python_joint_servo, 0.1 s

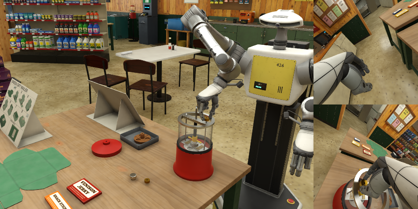R joints 123 45 -115 105 -97 69 -67, 598 -108 302, 0 -1 -100, 86 -50 1, 10, tips 15 32 134, 17 67 135, 7 49 68, -11 47 60. L joints 82 76 -100 131 39 -64 100, 600 276 204, 0 0 -100, -99 -17 0, 30, tips 15 -27 134, 25 -73 135, 7 -74 135, -11 -44 71. Torso joints 680. Base. Camera 1569 411 794, -72 -59 -37, -64 77 0
right.servo_j([2.140, 0.783, -2.015, 1.827, -1.689, 1.206, -1.177])
right.gripper.move(0.010)
right.move_thumb(0.015, 0.032, 0.134)
right.move_index(0.017, 0.067, 0.135)
right.move_middle(0.007, 0.049, 0.068)
right.move_ring(-0.011, 0.047, 0.060)
left.servo_j([1.433, 1.332, -1.753, 2.284, 0.683, -1.119, 1.754])
left.gripper.move(0.030)
left.move_thumb(0.015, -0.027, 0.134)
left.move_index(0.025, -0.073, 0.135)
left.move_middle(0.007, -0.074, 0.135)
left.move_ring(-0.011, -0.044, 0.071)
torso.move(0.680)
base.move(0.000, 0.000, 0.000)

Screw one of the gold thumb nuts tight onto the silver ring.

right.servo_j([2.133, 0.778, -2.017, 1.829, -1.698, 1.203, -1.167])
right.gripper.move(0.000)
right.move_thumb(0.017, 0.050, 0.128)
right.move_index(0.020, 0.050, 0.129)
right.move_middle(0.007, 0.048, 0.068)
left.move_index(0.026, -0.072, 0.135)
